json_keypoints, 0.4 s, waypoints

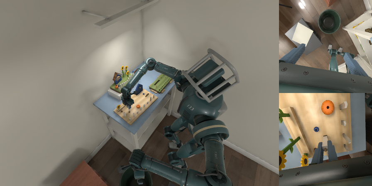R 530 -191 99, 0 0 -100, -69 72 0, 13. L 460 341 239, 0 0 -100, 0 -100 0, 110. Base. Camera 427 508 1060, 0 -66 -75, -100 7 -6
{"right": {"points": [529.5, -191.1, 218.9, 541.2, -202.7, 98.9, 518.4, -178.9, 98.9]}, "left": {"points": [459.5, 340.8, 359.4, 459.6, 275.8, 239.4, 459.5, 405.8, 239.4]}, "base": [0.0, 0.0, 0.000]}

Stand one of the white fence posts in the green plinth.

{"right": {"points": [470.0, -241.9, 256.0, 477.6, -248.6, 136.0, 463.6, -234.3, 136.0]}, "left": {"points": [459.2, 340.6, 359.2, 459.3, 275.6, 239.2, 459.2, 405.6, 239.2]}, "base": [-0.2, -0.1, 0.000]}
